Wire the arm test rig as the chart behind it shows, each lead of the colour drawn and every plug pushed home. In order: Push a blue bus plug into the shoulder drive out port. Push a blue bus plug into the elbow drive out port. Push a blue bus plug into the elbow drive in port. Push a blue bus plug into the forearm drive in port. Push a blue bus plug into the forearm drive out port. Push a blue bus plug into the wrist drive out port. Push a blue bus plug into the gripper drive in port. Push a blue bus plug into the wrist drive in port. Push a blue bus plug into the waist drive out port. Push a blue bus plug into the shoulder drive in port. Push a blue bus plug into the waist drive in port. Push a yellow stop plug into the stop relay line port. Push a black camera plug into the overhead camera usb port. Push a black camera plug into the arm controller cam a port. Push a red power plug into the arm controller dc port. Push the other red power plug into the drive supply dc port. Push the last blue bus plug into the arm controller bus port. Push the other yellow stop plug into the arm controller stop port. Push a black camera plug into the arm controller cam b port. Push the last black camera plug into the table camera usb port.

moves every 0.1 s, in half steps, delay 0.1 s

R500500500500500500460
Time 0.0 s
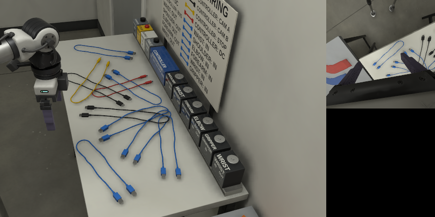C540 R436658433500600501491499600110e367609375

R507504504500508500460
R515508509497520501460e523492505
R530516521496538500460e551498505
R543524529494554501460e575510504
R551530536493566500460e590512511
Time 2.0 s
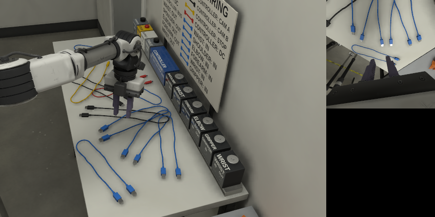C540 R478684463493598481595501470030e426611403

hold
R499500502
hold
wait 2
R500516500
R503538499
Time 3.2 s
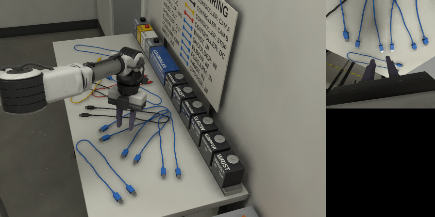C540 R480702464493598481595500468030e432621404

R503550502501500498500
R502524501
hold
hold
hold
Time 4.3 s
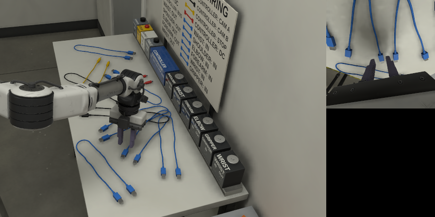C540 R480719462494598481595500469030e434629404

R499528494
R499518497
R499514497
R499510497
hold
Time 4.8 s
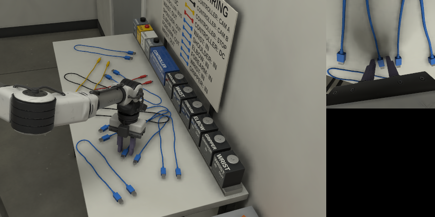C540 R480724461494598481595500469030e434632403

hold
hold
R500504500
R500506500
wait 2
R500504500500500500470
R500502500
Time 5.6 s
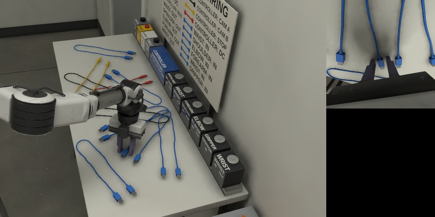C540 R480724461494598481595500469030e434632403

hold
R503500499500500500500
hold
hold
hold
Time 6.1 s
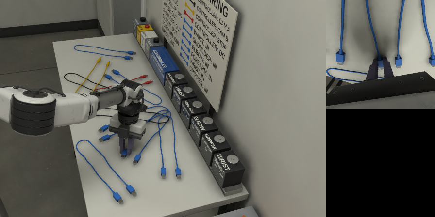C540 R480724461494598481595500469015e434632403

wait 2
R500482504
R503460511
R507434523
R511422540500494500500e509460524
R517428560503474502500e517466534
R522446575507452504500e524484541
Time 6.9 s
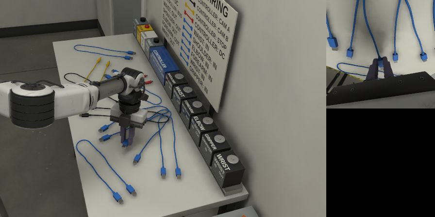C540 R481711466495598481596500472015e435625407

R524470579510436504500e527502540
R523484577511430502500e527512540
R524490576509426501500e523512535
R523492577509426501500e524512541
R523494577508426498500e522510540
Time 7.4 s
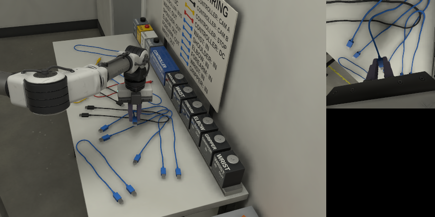C540 R487704486501599488596503529015e442627417

R523498577507426497500
R524498576505424496500
R524502576503424495500
R522504575501426494500e520514548
R522506575501426491500e517506548
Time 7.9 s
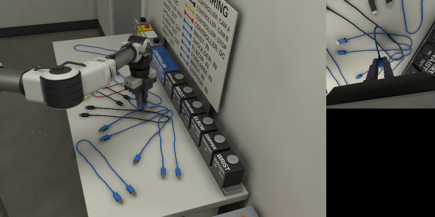C540 R493704505509600496559498581015e447631429

R521508576501426491500e515510547
R524510576499426490500e516518550
R523510577497426489500e515520552
R524512576496428488500e513512555
R530522570496436488500
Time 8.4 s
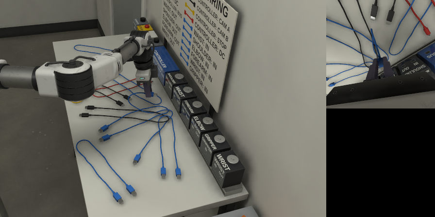C540 R498706524517598503499497600015e451634442

R538530561496448491500
R538536542499468494500
R531532522
R519520507
hold
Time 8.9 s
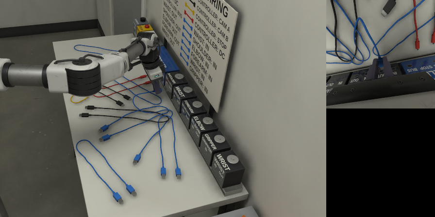C540 R506713535521598507468500595015e453640451

hold
hold
hold
R512502496
R521504492
R524506496
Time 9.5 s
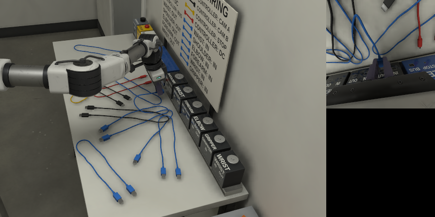C540 R509714534521598507468500595015e453641452

R518502502
R516500505
R516498505
R512500503
hold
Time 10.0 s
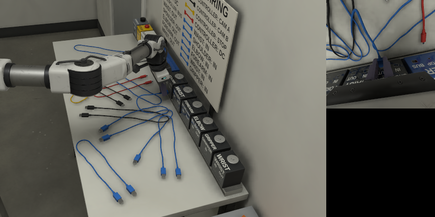C540 R512714535521598507468500595015e453642454

hold
R510502504e500496507
R516502505e500494512
R520502505e500498514
R522502506
hold
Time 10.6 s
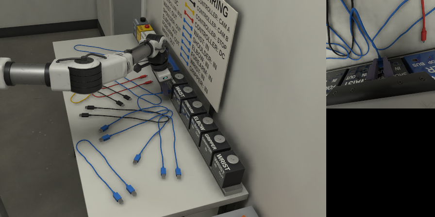C540 R514714535520598507468500595015e453642456

R514502504
hold
hold
R506502501
R501500498
R499500497
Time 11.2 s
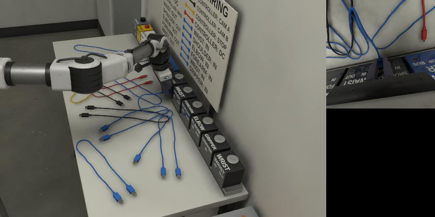C540 R514714535520598507468500595015e453642456

hold
hold
R499500497500500500515
hold
hold
hold
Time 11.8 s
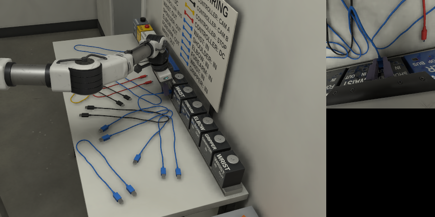C540 R514715535521598507468500595025e453642455

hold
R499500502
hold
hold
hold
R494480499
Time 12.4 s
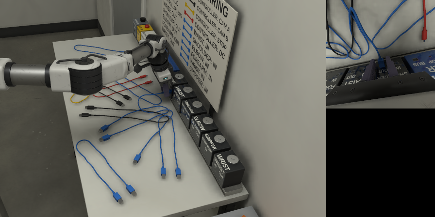C540 R513714535521598507468500595030e453642455

R486462492500502500500
R471454468500512500500
R462466439502526504500e492466434
R480480410502544508500e489474427
R506494391503560511500e487484433
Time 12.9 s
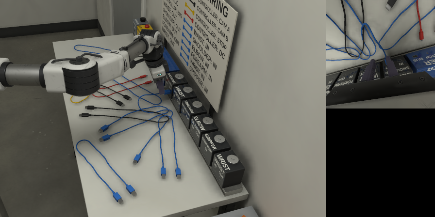C540 R508706524520598505484499599030e452635443

R522500382501568510500e487496438
R524502378501570510500e486498442
R524500381500570507500e484494446
R524500381500570504500e484492450
R525500384498570503500e482492453
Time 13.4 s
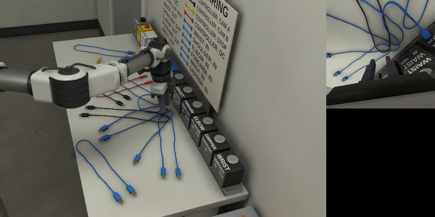C540 R513706495513599496542498591030e448634429

R524500381498570503500e482496456
R524498381496570502500e484496462
R524498381496568500500e484496464
R525498384496568500500e488494474
R525500384494568499500
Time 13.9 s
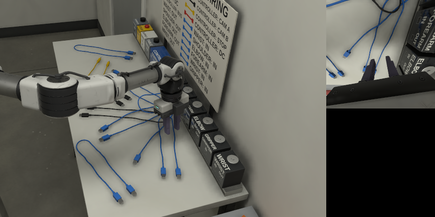C540 R519706468507599488583501556030e444633420

R523506387492566497500
R521516398493560496500
R515526430495542497500
R510534461497522498500e502512501
R502526489498508499500e504504505
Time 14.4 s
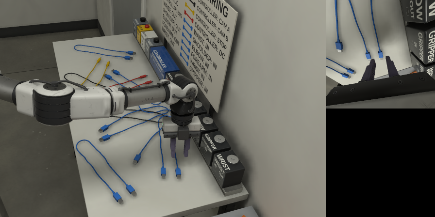C540 R524709445501598481599501511030e443635416

Re502502501
R500500500
hold
hold
hold
R498514499
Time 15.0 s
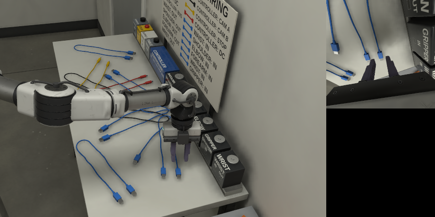C540 R524712444502598480600500509030e443636416

R499528494
R498546492
R499552490
R499550490
R503534492
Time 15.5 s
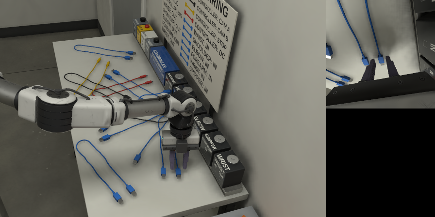C540 R524722442501598480600500509030e443642416

R500518496
hold
hold
hold
R500502500e502494504
R502504501
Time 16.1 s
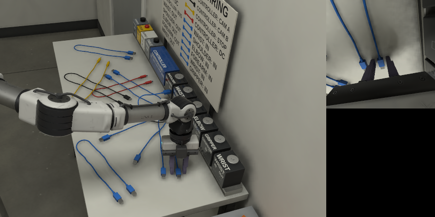C540 R524724441502598480600500509030e443644416

hold
hold
R500502500500502500470
hold
hold
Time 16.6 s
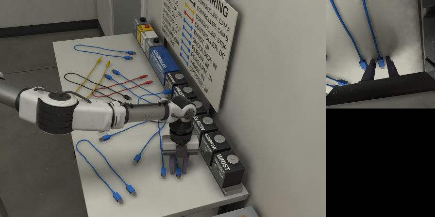C540 R524724441501598480600500508030e443643416

hold
hold
hold
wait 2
R501482506
R500460512
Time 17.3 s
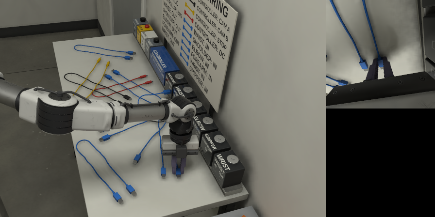C540 R523724442501598480600500508015e443642416

R499430528500496500500
R497418538500490500500e500456507
R499432547503468502500e500462507
R499460544507444504500e498480499
R500484538509428505500e495494492
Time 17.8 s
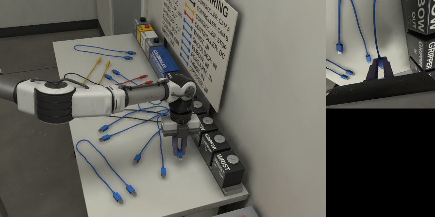C540 R523708451504598483596501528015e443634417

R500496531507424504500e493500489
R501502529506424501500e492506486
R502502527504424500500e492508486
R500504526504424498500e496506488
R502502527502422497500
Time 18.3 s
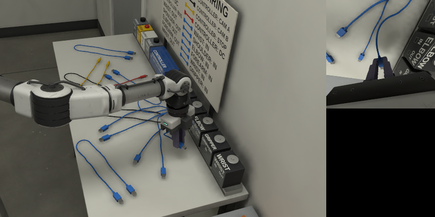C540 R524708458511599493559499581015e441635414

R501500529500422496500
R499502528500424496500
R499502528500424493500e495504490
R502504527499426490500
R513512529497430489500
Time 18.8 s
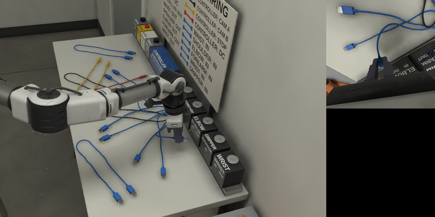C540 R524708465518598503496498600015e440637411

R522522530498440492500
R527532524499462494500
R528532515499484497500
R519520507
hold
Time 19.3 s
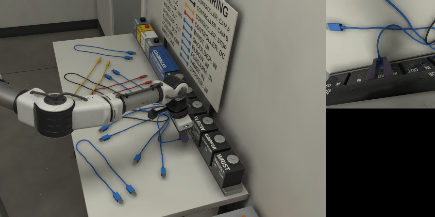C540 R530715470521598508467500595015e443644415

hold
hold
hold
R510500495
R521500489498500499500e510496511
R523500493
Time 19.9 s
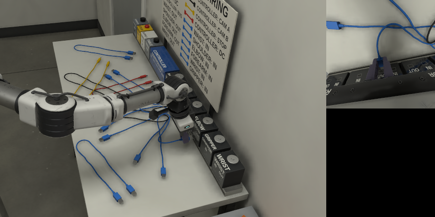C540 R531714469521598507468500595015e443644416

R519500500
R517500506
R519500507
R524500508
R524500508
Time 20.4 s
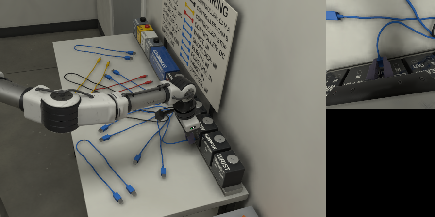C540 R535715469520598507468500595015e445644421

hold
hold
R512500503
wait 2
R504500500
R499500497
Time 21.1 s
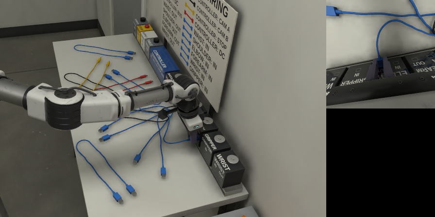C540 R536714470520598506468500595015e446645423

hold
R499500497501500498500
hold
hold
R498500499500500500515
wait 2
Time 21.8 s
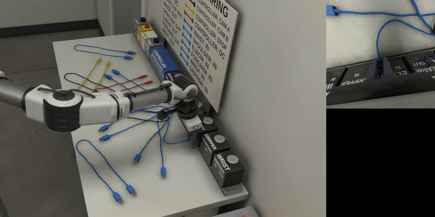C540 R536715470521597507467500594015e445645421

hold
hold
hold
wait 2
R495480497
R484462495500502500500
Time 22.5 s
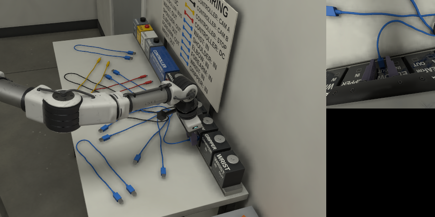C540 R536714470521597507467500594030e445644420

R457456485501512503500e477462457
R435466479501526506500e468460445
R434480478504548509500e472464454
R447494483504566512500
R454500488504574512500
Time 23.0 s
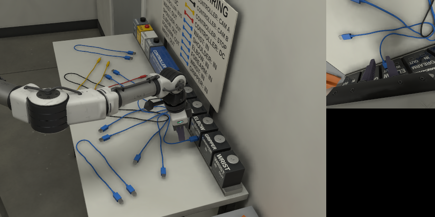C540 R523706465518598503497497600030e440636411

R455502489504576512500
R456500487504576509500e494482491
R458500488501576510500e493480493
R457500490499576509500e491480492
R455500489499578506500e494484494
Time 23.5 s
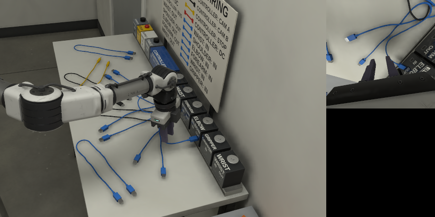C540 R512706463509599496558498581030e438632408

R456500487497578505500e491482492
R456500487497576505500e493484493
R458500488495576504500e493488493
R457500490494576501500e495484497
R455500489493576500500
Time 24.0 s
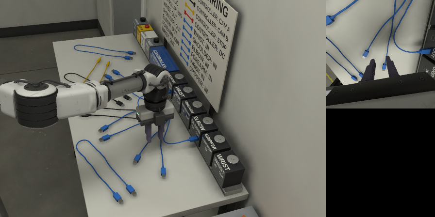C540 R501706460501599489596502528030e435628406

R456500487491576499500
R458506488489574498500
R461514490489568498500e497488501
R474526493491550499500
R484534495496528500500
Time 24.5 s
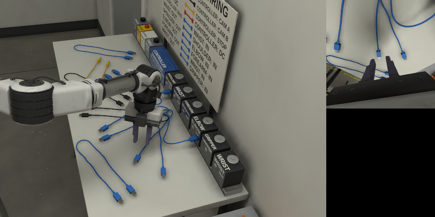C540 R492709457494598482595501470030e434626405

R494526499498510499500
R498512499
R499500502500500500500
hold
hold
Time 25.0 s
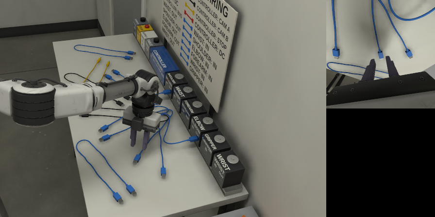C540 R491712457493598481594500465030e435627405

hold
R501514498
R500530496500502500500
R497546493
R496552491500502500500e502522497
R494548491500502500500
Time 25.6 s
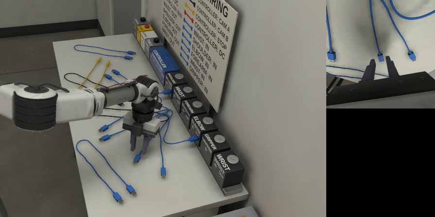C540 R490720456492598481593501464030e435632405

R497534493
R499518497
R501506498
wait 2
R500502500500500500470
hold
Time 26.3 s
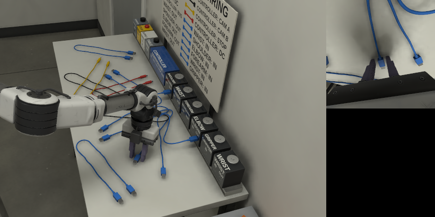C540 R490724455492598482593500464030e435634405

hold
hold
hold
hold
R502492501
R504474505
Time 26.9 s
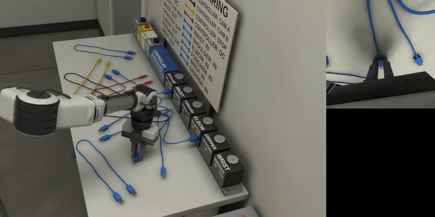C540 R490724455492598482593500464015e435634405

R512448512
R522426521500498500500e506464518
R535424527503482499500e510464525
R540444530508458503500
R539470529510438504500
